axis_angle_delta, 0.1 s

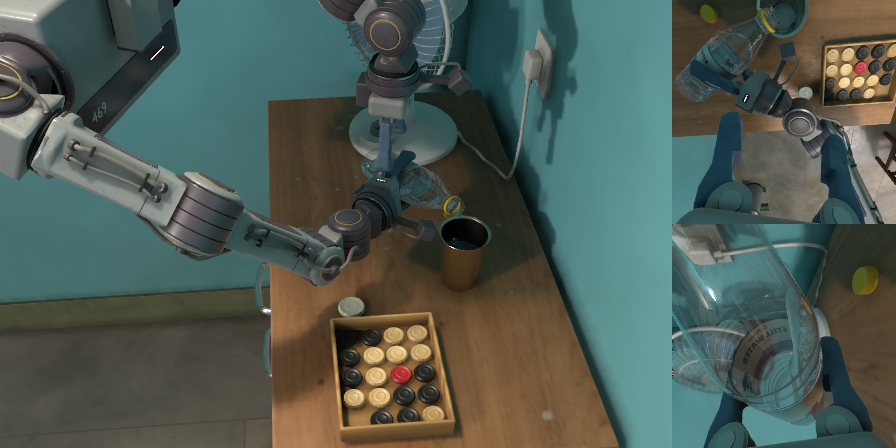R 445 155 113, 26 96 -8, 17 -13 -98, 60. L 445 30 270, 0 0 -100, 4 -100 0, 72. Base. Camera 648 -805 896, -24 70 -67, 95 31 -2

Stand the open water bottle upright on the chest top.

right position: 0.5 -0.4 -1.3; rotation: -0.61 -0.79 0.00 11.9; gripper: 5.5
left position: 0.0 0.0 0.0
base: 0.0 0.0 0.0
